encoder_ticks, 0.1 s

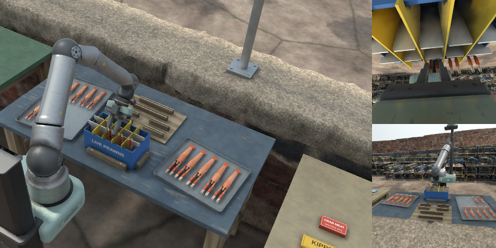R joints -25 47 -34 101 19 80 -18, 429 2 156, -63 0 -77, -1 -100 1, 25. Torso joints 582. Base. Camera -639 -761 1401, 69 27 -67, 45 -88 11
1762,2584,1661,3193,2263,2961,1842,25,582,0,0,2048

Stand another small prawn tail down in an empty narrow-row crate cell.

1763,2585,1662,3193,2263,2960,1842,36,582,0,0,2048
